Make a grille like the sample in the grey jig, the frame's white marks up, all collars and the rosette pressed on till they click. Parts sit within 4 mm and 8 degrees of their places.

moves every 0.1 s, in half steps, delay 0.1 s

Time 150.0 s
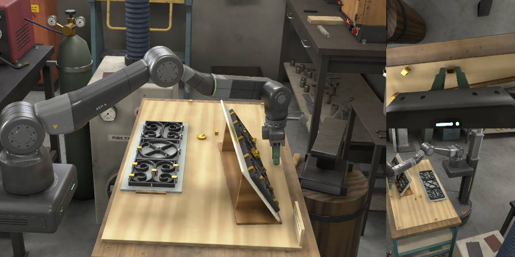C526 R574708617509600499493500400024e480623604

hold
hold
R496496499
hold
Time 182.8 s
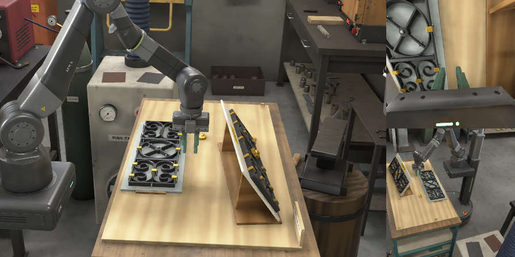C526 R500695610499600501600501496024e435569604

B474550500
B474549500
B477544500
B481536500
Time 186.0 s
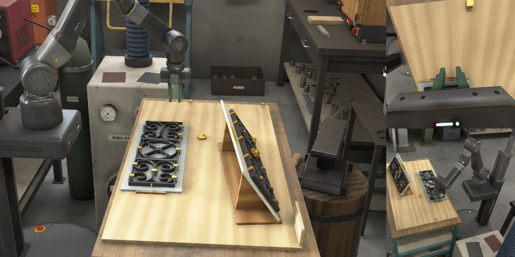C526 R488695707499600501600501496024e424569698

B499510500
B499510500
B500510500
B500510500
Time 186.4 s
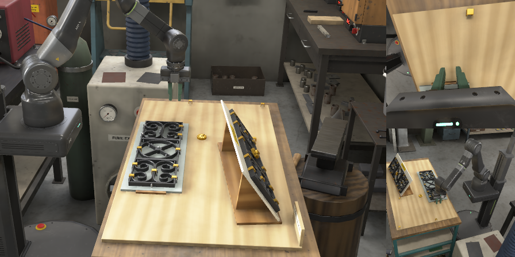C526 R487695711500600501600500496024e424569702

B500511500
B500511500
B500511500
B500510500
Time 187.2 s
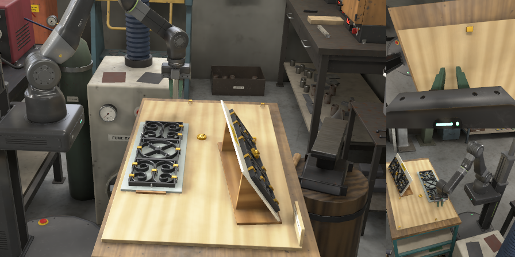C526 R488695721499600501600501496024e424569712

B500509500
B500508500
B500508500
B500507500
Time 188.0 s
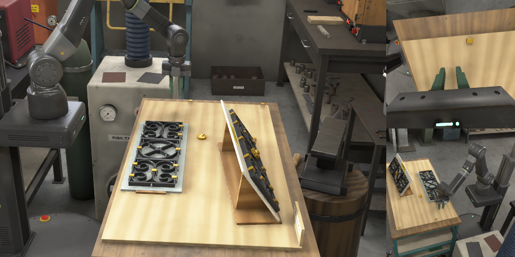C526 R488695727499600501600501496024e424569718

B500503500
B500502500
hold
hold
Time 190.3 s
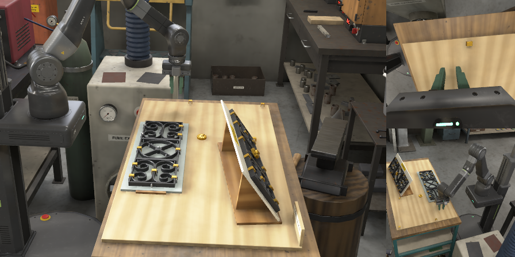C526 R489696729499600501600501496024e426571720

R548522539500504500500
R549528542
R544528537500504498500
R526524523
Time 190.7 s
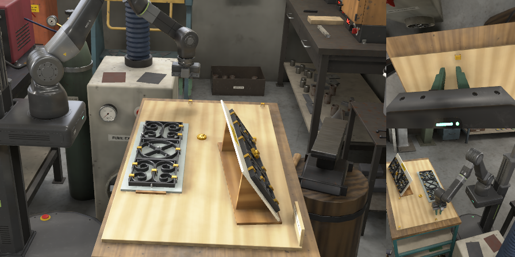C526 R501702739499600500600501493024e435579726

R510518510
R502510502
R498504500
hold
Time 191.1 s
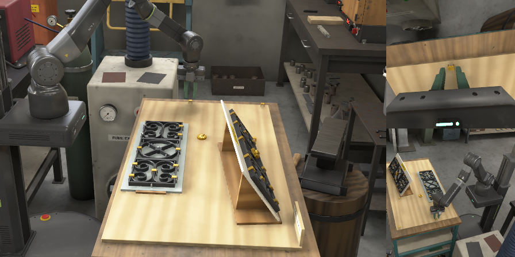C526 R503705740500600500600500492024e437582728

R498500498
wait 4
R498498498
hold
hold
R498506498
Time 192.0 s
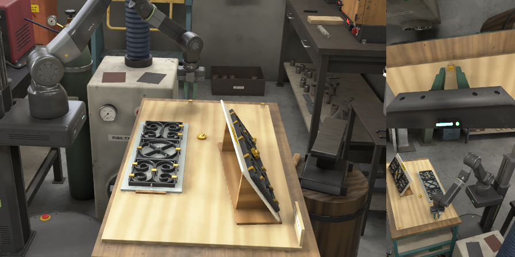C526 R503705740500600501600500493024e437582727

R501512496
R500514498
R498510498
R496506499
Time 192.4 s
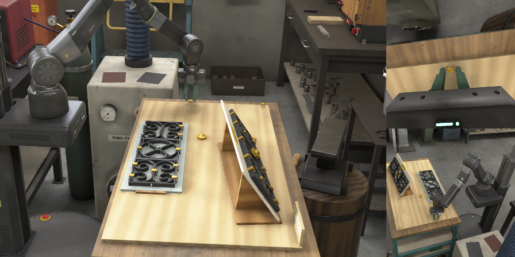C526 R503708740500600501600500493024e439583728

hold
hold
R498498498500500500483
hold
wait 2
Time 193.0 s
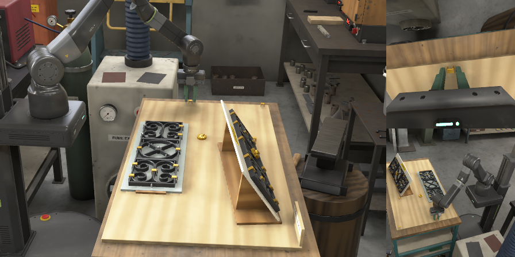C526 R503708740500600500600500493015e439584728

hold
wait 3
R498480498
R497464493
R489454472
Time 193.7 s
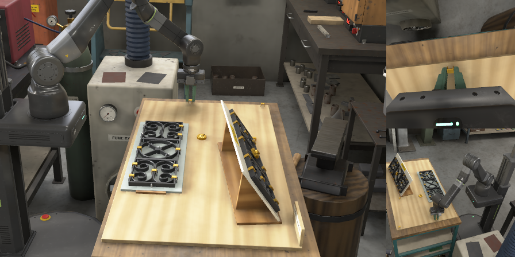C526 R503706740500600500600500493015e437581727

R479456445
R472470420500498500500
R467488402
R466496396
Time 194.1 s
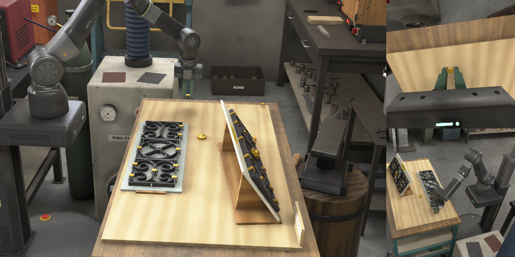C526 R497699723500600501600500493015e432574718

R464498396500498502500
R464498396
R464498396498498500500
R464498398
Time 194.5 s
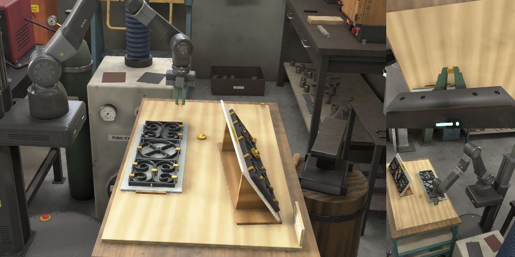C526 R491698703499600501600501495015e429570706

R464498398
R466498396500498500500
R466500398
R468502407
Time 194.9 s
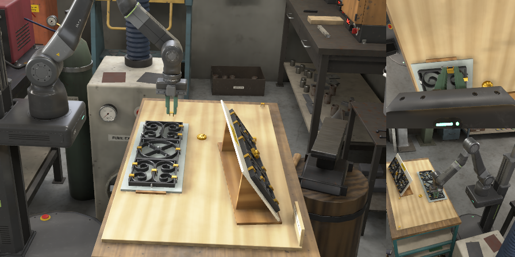C526 R483698680500600501600500496015e427568694

R472504422
R481510448498498500500
R489514474
R494510491
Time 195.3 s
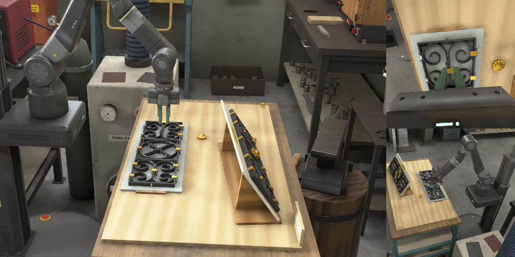C526 R478701665500600501600500497015e427568688

R498504500
hold
hold
R498498500
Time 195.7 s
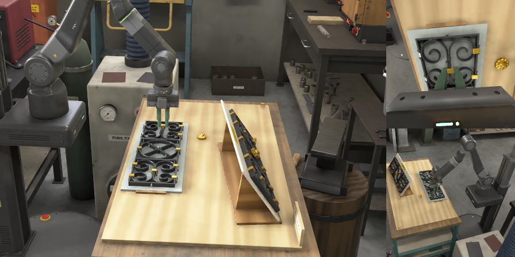C526 R478701665500600501600500497015e428569688

hold
R498500502
R495506503500502500500
R493512505
R495512505
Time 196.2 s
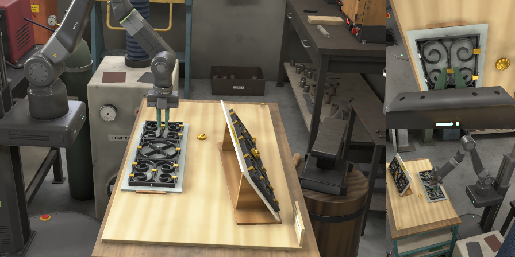C526 R478703665500600501600500496015e428569688

R497512504
R498512502
R498510500
hold
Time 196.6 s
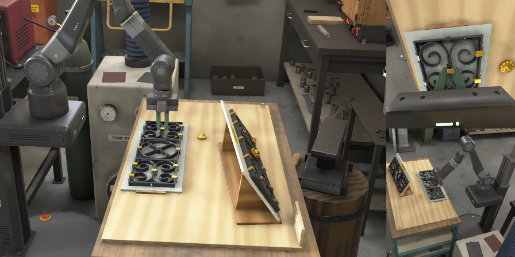C526 R477706666500600501600500496015e430571688

hold
hold
R498502500500500500510
R498502500500500500505
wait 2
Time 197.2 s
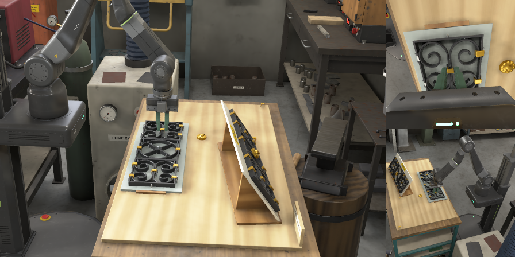C526 R478706666500600501600500496025e431571688

hold
hold
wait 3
R498498502
R497498504
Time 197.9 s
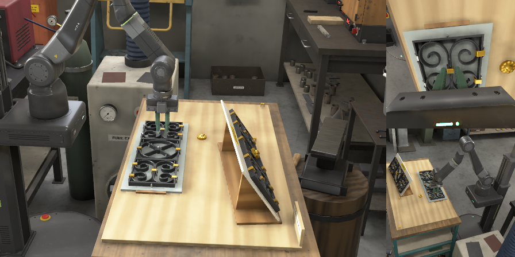C526 R477706666500600501600500496020e431571688

hold
hold
hold
R498488502
R500480502
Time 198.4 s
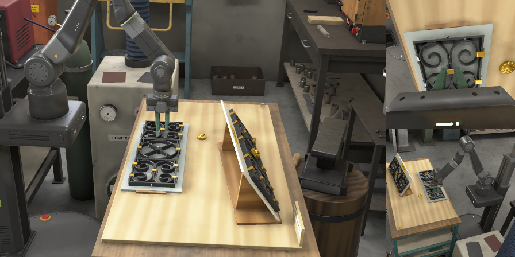C526 R477705666499600501600501496020e430570688

R512486500
R522498500
R516508499
R504512501
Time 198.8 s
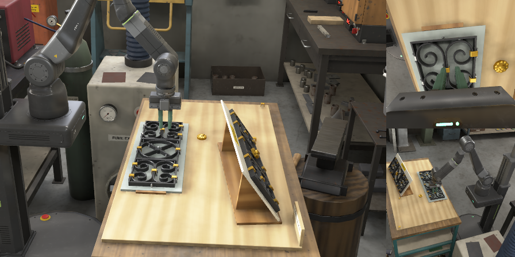C526 R481704666499600501600501496020e431571688

R498518500
R498526502
R498528502
hold
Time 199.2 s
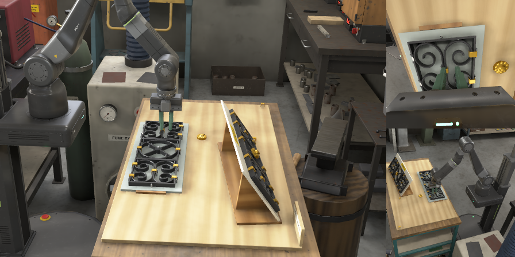C526 R481705666499600500600501496020e432572688

hold
R498510502
R501494504500498498500
R523482520498488498500
R550472538494476499500
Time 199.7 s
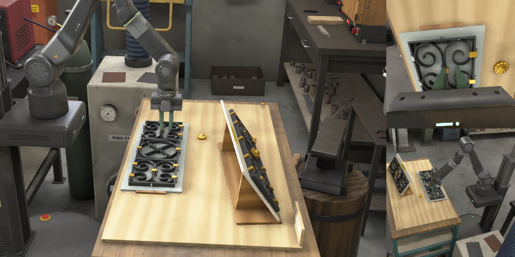C526 R483703668499600500600501500020e431571689

R566480551492468499500
R575492556492466499500
R579498557492466497500
R579500559494464497500
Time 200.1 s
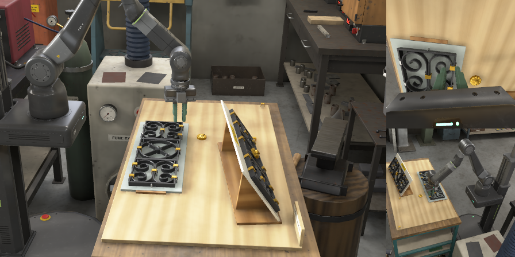C526 R500701679501600494597501525020e437575698

R579498559494464497500
R579498557492466497500
R579498557493464495500
R579500559495464495500
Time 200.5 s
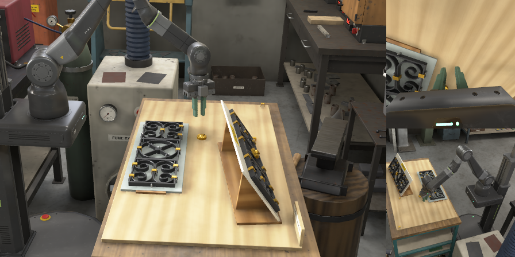C526 R515701691504599490588501547020e444583706

R581498559495466495500
R581498559493466493500
R579498559495464493500
R579498557495464493500
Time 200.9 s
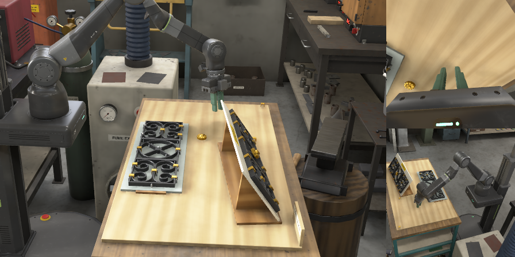C526 R536701706512598487570501572020e451592713

R581498558495464493500
R581498559495466493500
R581498559498466491500
R581498559498464491500
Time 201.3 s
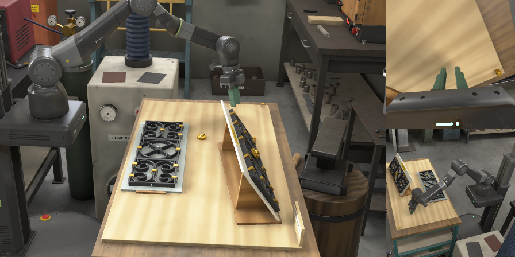C526 R552701717519597487551501586020e459605720

R581498559498464491500
R579500559498466491500
R573504554499468492500
R562510548499472492500
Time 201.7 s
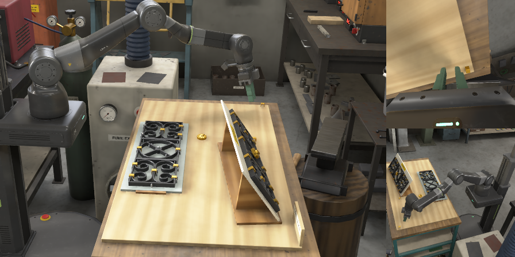C526 R570701731527596492526501596020e466624726

R539516530499480494500
R516518513501488496500
R504510501
hold
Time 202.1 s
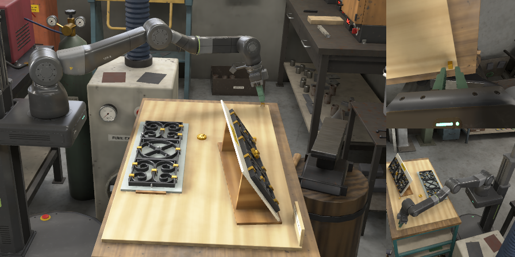C526 R578705737531595495513501599020e469634727

R498500498
hold
hold
hold
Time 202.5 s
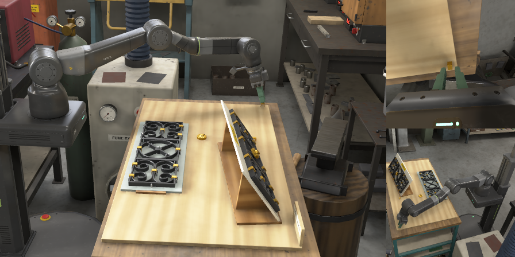C526 R578705736531595495513500599020e469634727

hold
hold
R497498495
hold
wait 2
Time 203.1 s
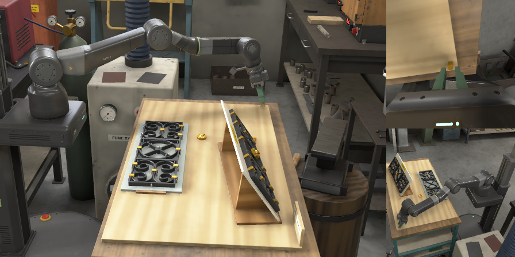C526 R578705736531595495513500599020e469634727

R496504499500498498500
R496512499
R498512498500500498500
R498510498
hold
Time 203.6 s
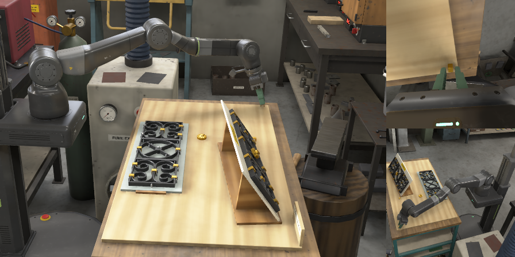C526 R578708736532595496513500599020e469634727

hold
R498498500500500500480
hold
hold
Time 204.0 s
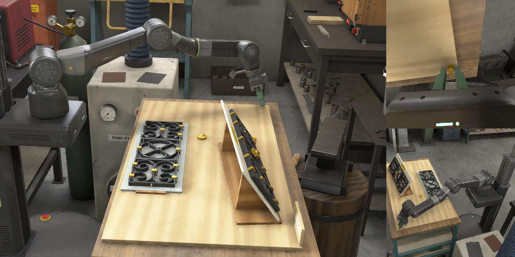C526 R578708736532595496513500599020e469634727

R496498497
hold
hold
hold
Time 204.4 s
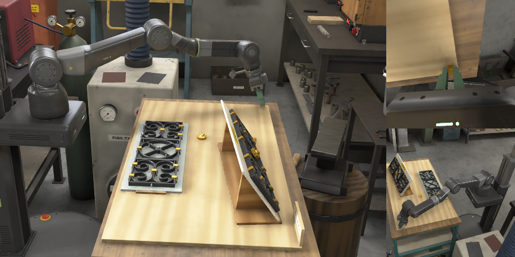C526 R578708736532595496513500599011e469634727

hold
R496480497
R493462495
R475450483
R451452467500498500500
R428466450
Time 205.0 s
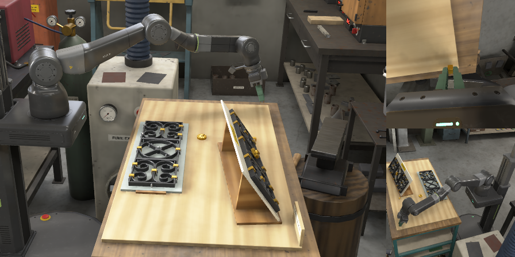C526 R574701734533594496512500599011e464619725

R411486441
R406496438500498502500
R406498436
R406500436500498502500
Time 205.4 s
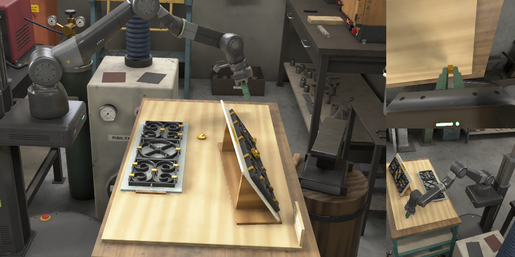C526 R556698721533594496511500599011e454596718

R406500438
R406498438
R408498438500498502500
R408498436
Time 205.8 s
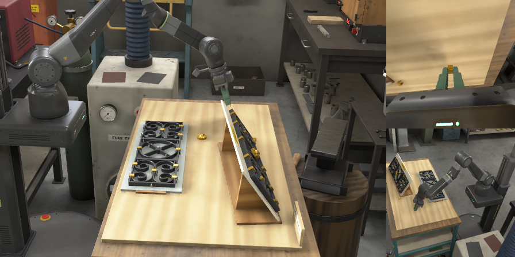C526 R535698708533595497510500600011e443582710

R408498436500498500500
R408498438
R408500438500498502500
R408500438
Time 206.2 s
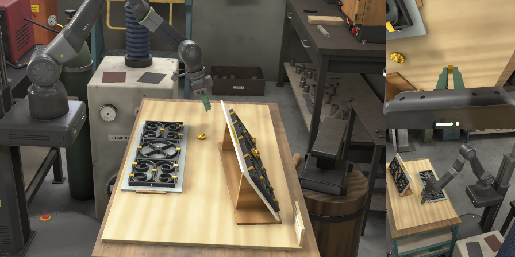C526 R515698694533594497508500600011e433573703

R408498438
R408498438498498500500
R408500438
R408500438500498502500
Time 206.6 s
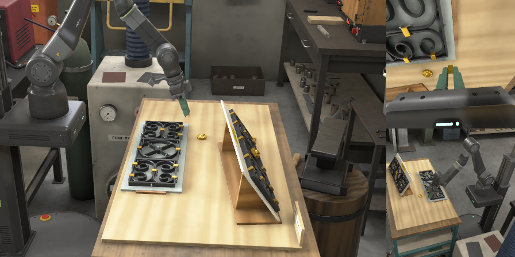C526 R492698679533594497506501600011e423566696

R408498438500498502500
R408498438
R408500438
R415502444500498502500
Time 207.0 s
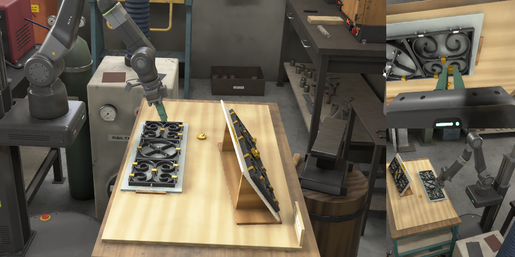C526 R474698667532595498505500600011e414561689

R427506452
R453514467
R477516484
R491512494
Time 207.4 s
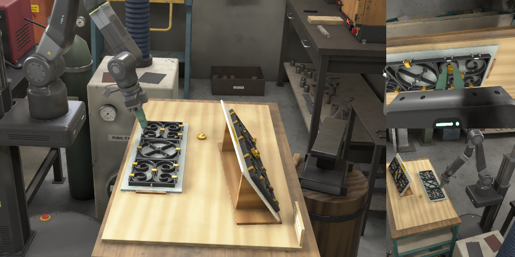C526 R461700657532595498504500600011e411560684

hold
R498502502
hold
hold
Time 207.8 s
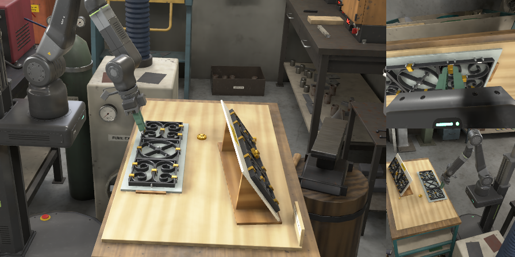C526 R460701657531595498504501600011e412561683

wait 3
R502500502
R501500504
hold
hold
